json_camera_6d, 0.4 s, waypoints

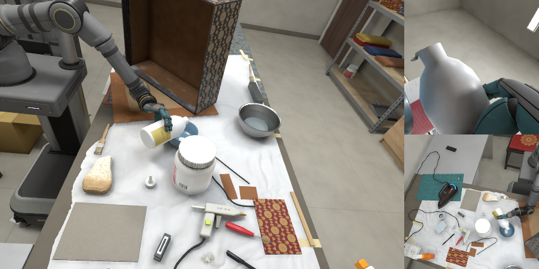R -128 -10 770, 20 96 -17, 56 -26 -79, 65, tips 14 1 105, 18 78 105, 3 79 105. Camera 651, 16 -70 -70
{"arm": {"position": [-0.128, -0.010, 0.770], "rotation": [0.805, -0.063, 0.590, 0.558, -0.260, -0.788], "gripper": 0.065, "thumb": [0.014, 0.001, 0.105], "index": [0.018, 0.078, 0.105], "middle": [0.003, 0.079, 0.105]}}

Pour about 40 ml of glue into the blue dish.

{"arm": {"position": [-0.128, -0.011, 0.770], "rotation": [0.805, -0.063, 0.590, 0.558, -0.260, -0.788], "gripper": 0.050, "thumb": [0.016, 0.043, 0.097], "index": [0.017, 0.051, 0.103], "middle": [0.004, 0.065, 0.104]}}
